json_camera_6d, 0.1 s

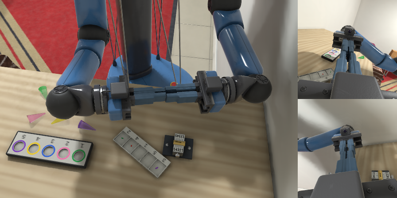R 27 -10 592, 99 -8 12, 13 88 -46, 2. L 51 -11 596, -99 7 -15, -13 -88 46, 9. Camera 635, 0 -57 -82
{"right": {"position": [0.027, -0.010, 0.592], "rotation": [0.065, -0.475, -0.878, 0.127, 0.876, -0.465], "gripper": 0.002}, "left": {"position": [0.051, -0.011, 0.596], "rotation": [0.103, -0.476, -0.873, -0.130, -0.877, 0.463], "gripper": 0.009}}

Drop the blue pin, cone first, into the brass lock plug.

{"right": {"position": [0.027, -0.010, 0.592], "rotation": [0.064, -0.475, -0.878, 0.127, 0.876, -0.465], "gripper": 0.003}, "left": {"position": [0.050, -0.011, 0.596], "rotation": [0.104, -0.477, -0.873, -0.129, -0.877, 0.463], "gripper": 0.006}}
